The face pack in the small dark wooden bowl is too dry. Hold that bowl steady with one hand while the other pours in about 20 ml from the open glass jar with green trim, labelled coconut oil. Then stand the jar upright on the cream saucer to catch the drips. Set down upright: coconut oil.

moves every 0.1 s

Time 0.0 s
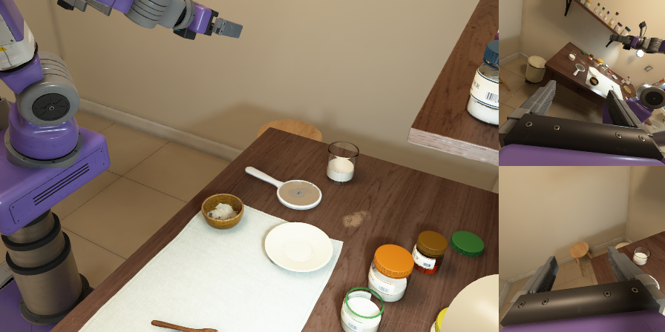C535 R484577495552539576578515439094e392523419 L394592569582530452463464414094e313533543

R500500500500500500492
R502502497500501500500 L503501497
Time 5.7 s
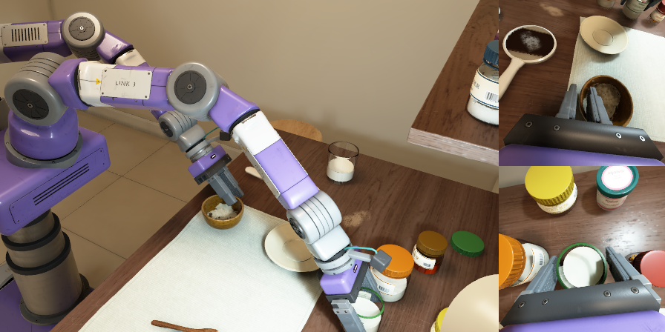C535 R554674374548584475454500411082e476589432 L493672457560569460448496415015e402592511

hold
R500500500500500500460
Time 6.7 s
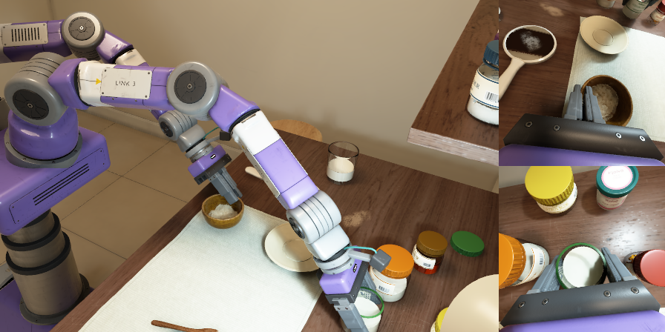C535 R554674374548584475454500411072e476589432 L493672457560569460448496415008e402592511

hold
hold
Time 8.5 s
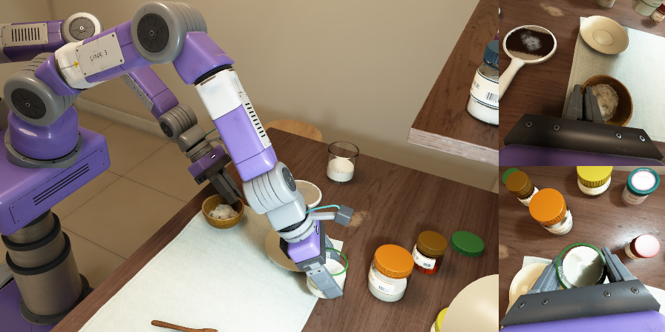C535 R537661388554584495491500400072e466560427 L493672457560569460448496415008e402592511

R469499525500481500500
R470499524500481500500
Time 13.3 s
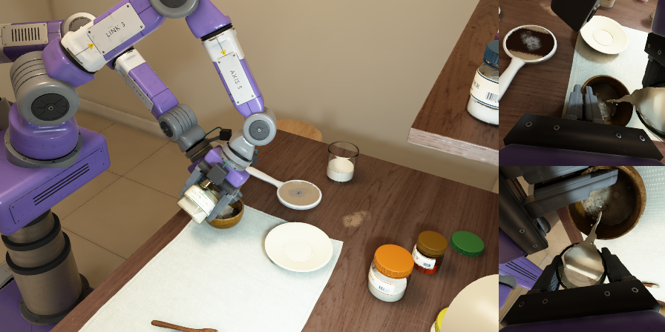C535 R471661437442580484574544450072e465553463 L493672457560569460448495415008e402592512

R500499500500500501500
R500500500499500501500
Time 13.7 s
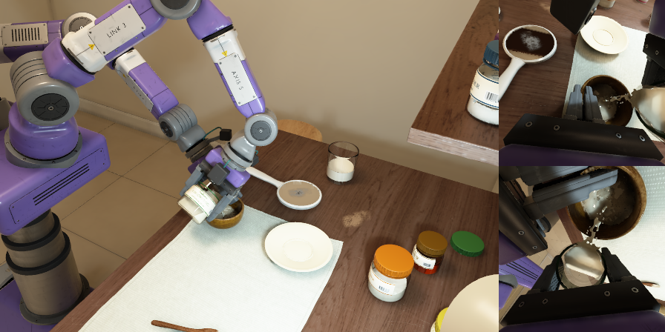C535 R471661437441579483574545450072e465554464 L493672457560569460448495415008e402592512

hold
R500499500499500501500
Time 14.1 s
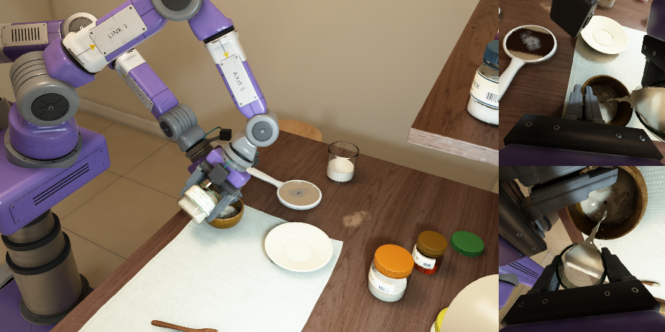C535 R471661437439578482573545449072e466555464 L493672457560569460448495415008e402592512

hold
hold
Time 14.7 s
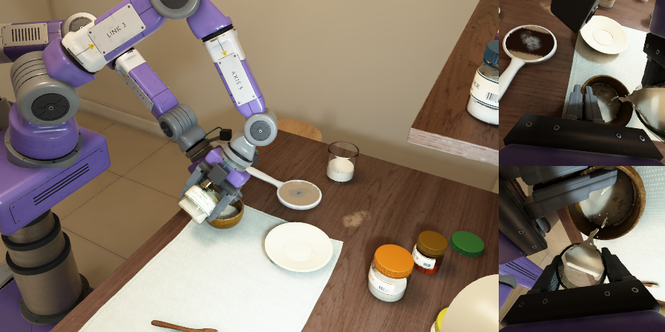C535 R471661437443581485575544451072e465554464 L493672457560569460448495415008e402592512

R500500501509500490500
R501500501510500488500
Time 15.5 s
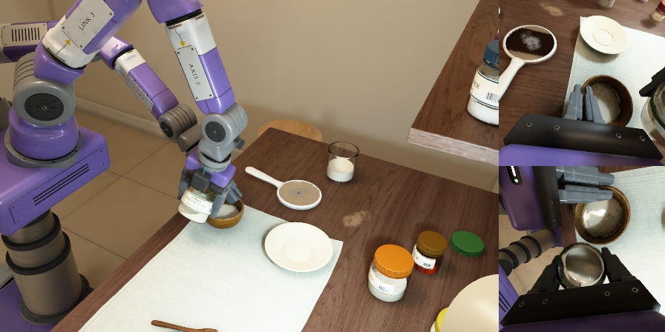C535 R472661438475596514589528463072e454539446 L493672457560569460448495415008e402592512

R499494499512500488500
R499494498511500488500
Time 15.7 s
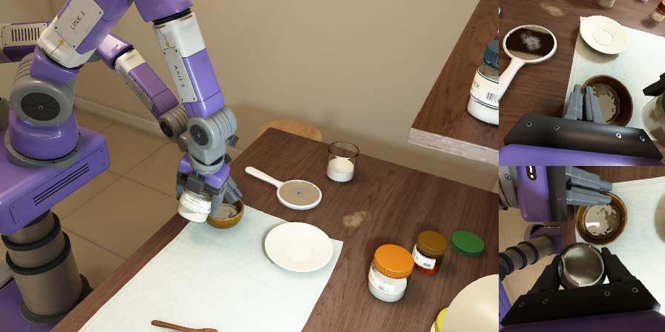C535 R471660438484596523591523465072e451537441 L493672457560569460448495415008e402592512

R499495499511500488500
R499496499511500489500
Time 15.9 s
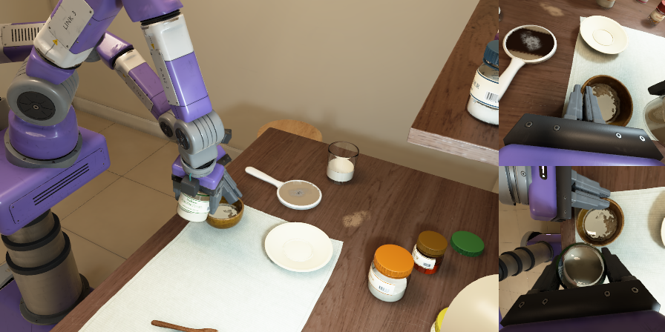C535 R471659438493595530593517467072e448535437 L493672457560569460448495415008e402592512

R500496499511500489500
R500497500511500488500
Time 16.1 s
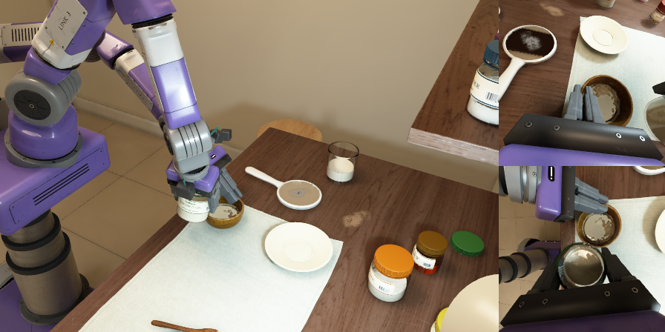C535 R471658438501592538594512468072e446535433 L493672457560569460448495415008e402592512

R501499502511500487500
R503500502511500488500
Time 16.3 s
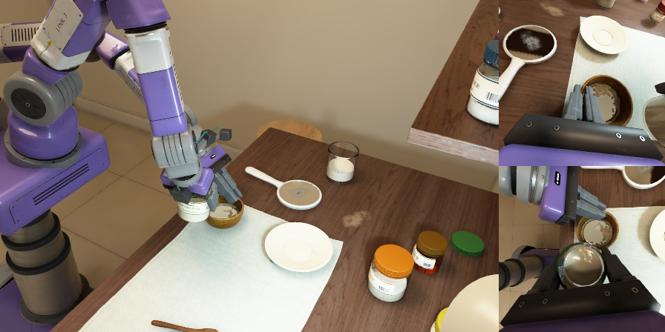C535 R471658438510588546595506468072e446536430 L493672457560569460448495415008e402592512

R503500502508500491500
R502500502505500494500
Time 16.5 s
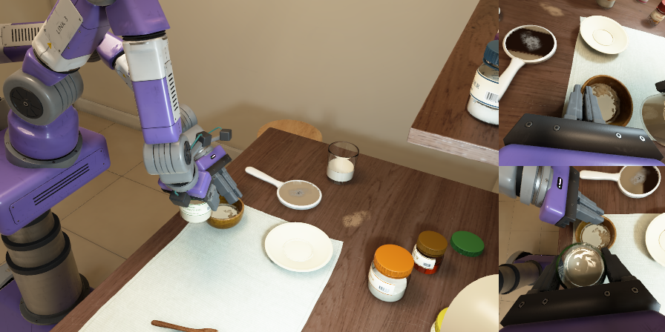C535 R472658439516585550595501468072e447537428 L493672457560569460448495415008e402592512

R501500501503500497500
R500500500501500499500
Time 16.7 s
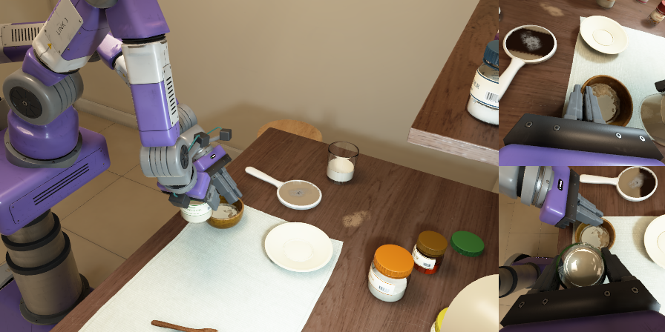C535 R472658439517584552595500468072e448538427 L493672457560569460448495415008e402592512

R500500500
hold
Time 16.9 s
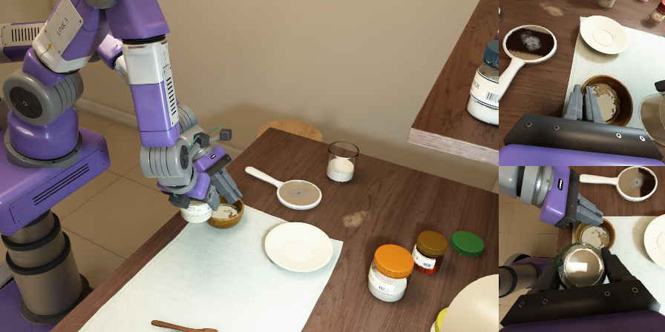C535 R472658439517584552595500468072e448538427 L493672457560569460448495415008e402592512

L500500500500500500524
hold
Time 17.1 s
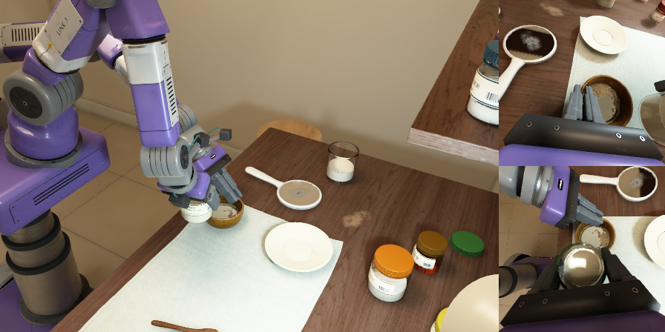C535 R472658439517584552595500468072e448538427 L493672457560569460448495415010e402592512

hold
hold
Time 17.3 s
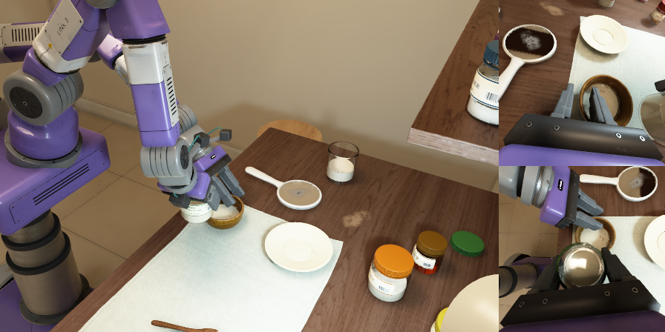C535 R472658439517584552595500468072e448538427 L493673457560569460448495415032e402592512

hold
hold
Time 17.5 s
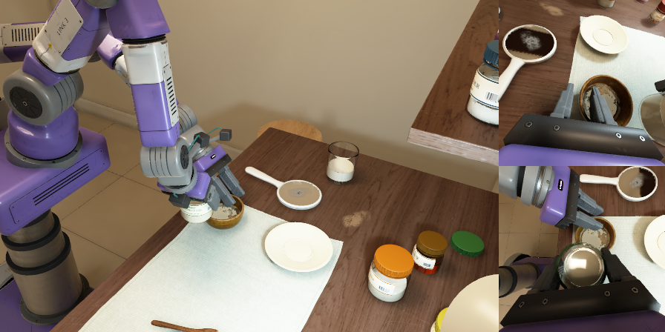C535 R472658439517584552595500468072e448538427 L493673457560569460448495415032e402592512

R501499500 L500499501
R504498499500502500500 L498492502
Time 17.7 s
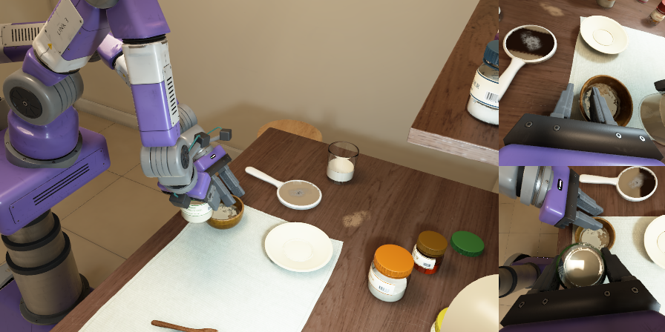C535 R473658439517584552595500468072e448538427 L493672457560569460448495415032e402592512

R509497498500505500500 L495485504
R516496496500510499500 L492478505501499500500
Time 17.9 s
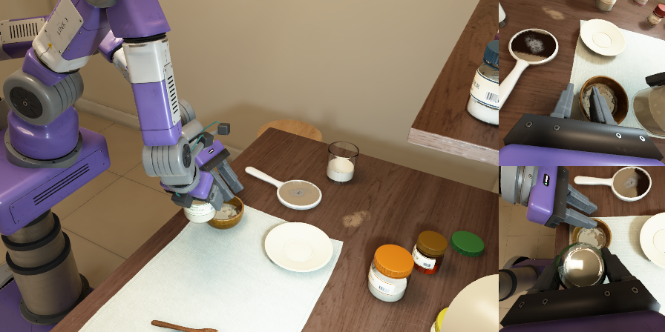C535 R475658438520584551593500463072e447538428 L491668458560569460448496414032e402588512

R523494494500514499500 L489473507501498501515
R526494493500517500500 L484468511501497503500
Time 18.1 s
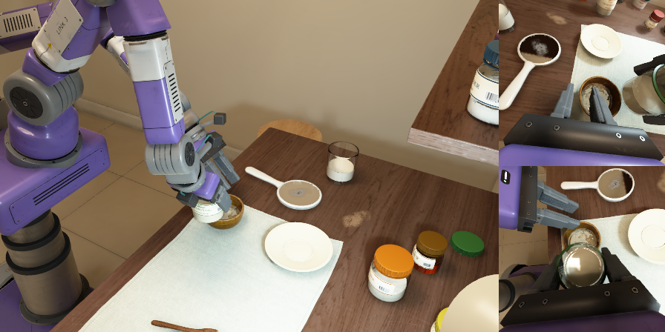C535 R481657437526584548588500453072e447537428 L489662460560570462450496413032e400579512

R527494493500519500500 L478467516502495504540
R527494493500519500500 L475467517502494504540
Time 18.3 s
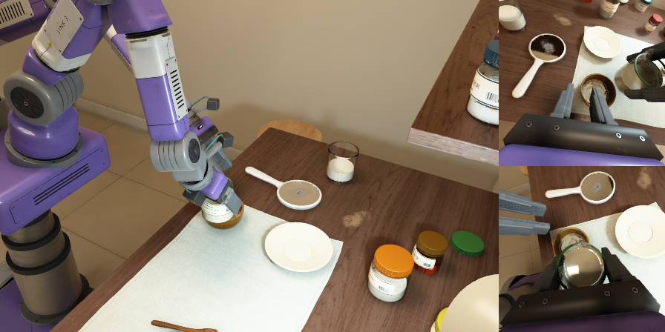C535 R487655435532584544580500440072e447537428 L484654464560572465454496411040e397569511

R526495493500518500500 L475469516502494504540
R525496493500519500500 L479477514502495503540
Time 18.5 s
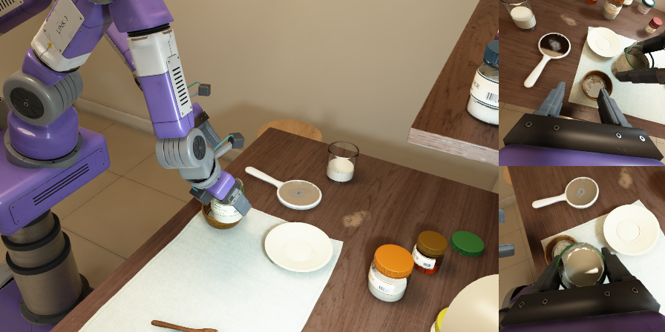C535 R492655434538584539571501430072e447537429 L479647467559574469458496409069e392558511

R525496493500519500500 L484484510501497502532
R524497493500518499500 L490490506
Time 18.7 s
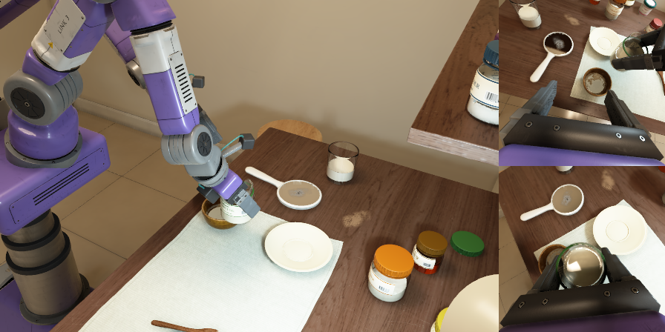C535 R498654432543584533560500420072e447536430 L476644469559575471460496409094e389553510

R524498493500518499500 L495495503e496495504
R524499493500519500500e502501500 L498498501501500501500e499498500
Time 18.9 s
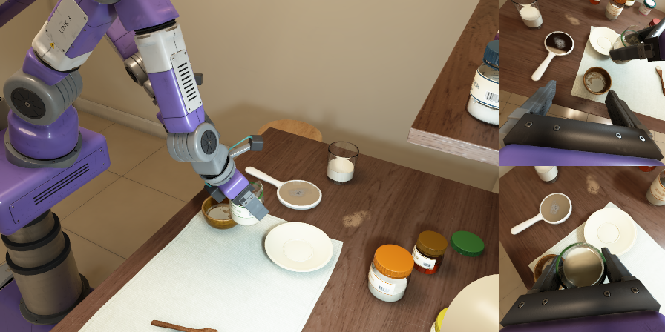C535 R503654431548584527549500413072e448537431 L475644470559575471460496409094e388552511

R524499493500519500500
R523500492500519500500 L500500499500500500500
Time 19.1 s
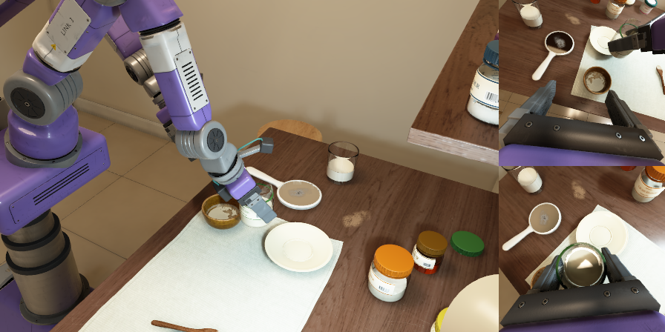C535 R508654429551584520535501406072e448537430 L475644470559576471460496408094e388551511

R523501493499518500500
R523503492499518500500
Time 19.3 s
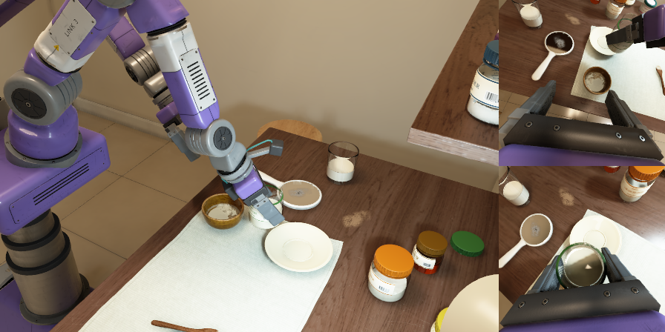C535 R514655427553584512522500402072e450538432 L475644470559576471460496408094e388551510

R523505492500519500500
R524506492500519500500
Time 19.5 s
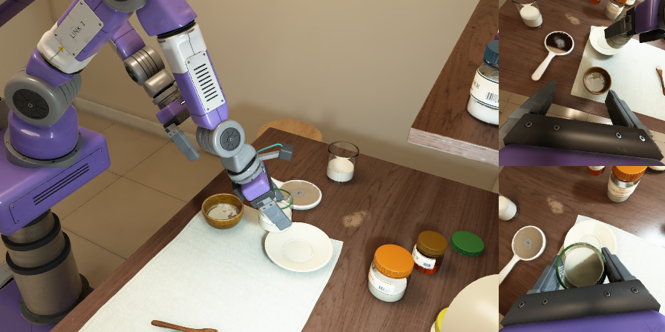C535 R519656425554584504508500400072e453540433 L475644470559576471460496408094e388551510

R524507492500518500500
R523509492500518500500
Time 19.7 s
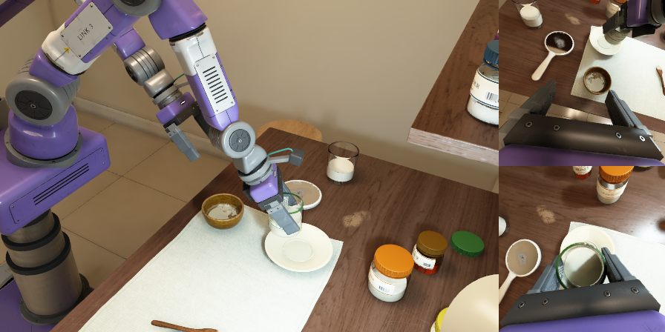C535 R524658424554584497494501400072e456543436 L475644470559576471460496408094e388551510

R522511492499517500500
R518512495499512499500
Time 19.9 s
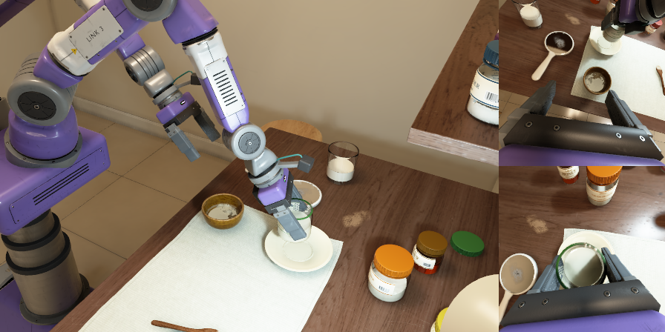C535 R529661422553584490482500402072e460546441 L475644470559576471460496408094e388551510

R512512497500508499500e514516518
R505509497
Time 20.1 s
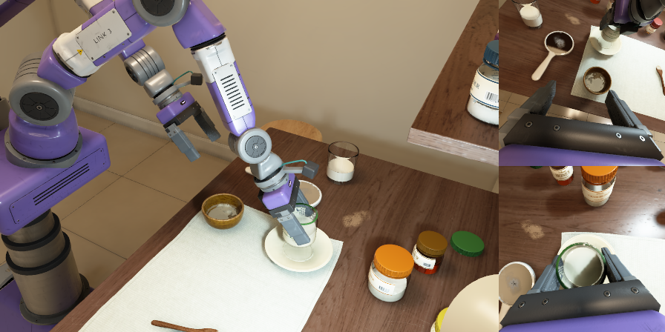C535 R531664422553584488477500403072e463550444 L475644470559576471460496408094e388551510

R501506499
hold
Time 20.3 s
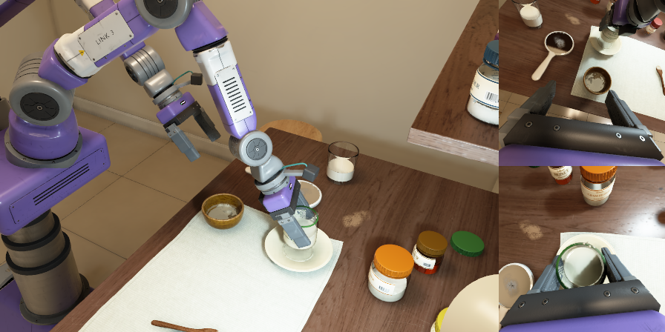C535 R531665421553584488477500403072e464551445 L475644470559576471460496408094e388551511

hold
R500499501
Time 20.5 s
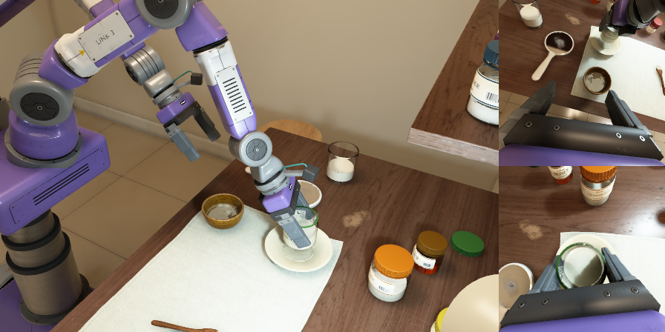C535 R531665421553584488477500403072e465551446 L475644470559576471460496408094e388551511

hold
R500500500
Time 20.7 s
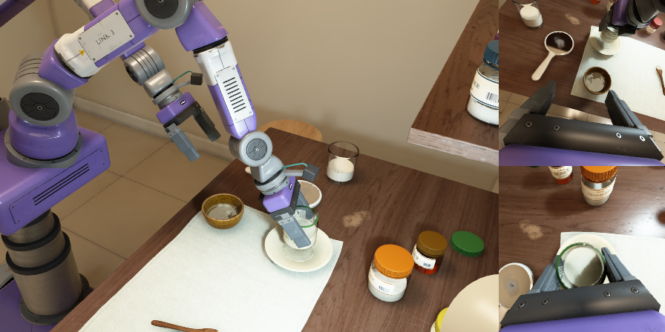C535 R531665421553584488477500403072e465551446 L475644470559576471460496408094e388551511

R500503500
R500507500
